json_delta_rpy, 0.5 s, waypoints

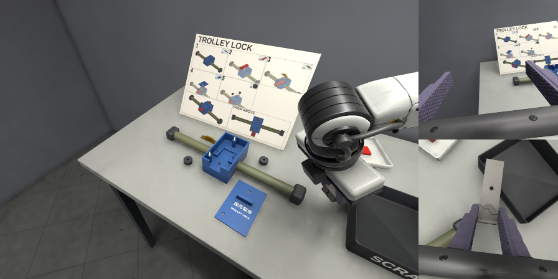R 361 -283 899, 12 -49 -86, -97 -24 0, 33. L 426 414 1057, 81 -58 -7, -58 -81 3, 128. Base. Camera 153 -4 1252, 73 -3 -68, -5 -100 0

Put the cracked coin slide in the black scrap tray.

{"right": {"position": {"x": -44.7, "y": -121.1, "z": -20.5}, "rotation": {"roll": -0.5, "pitch": -0.1, "yaw": -16.4}, "grip": 0.20}, "left": {"position": {"x": 0.0, "y": 0.1, "z": -0.3}, "rotation": {"roll": 0.0, "pitch": 0.0, "yaw": 0.1}}, "base": {"forward": 0.0, "left": 0.1, "turn_left": 0.0}}
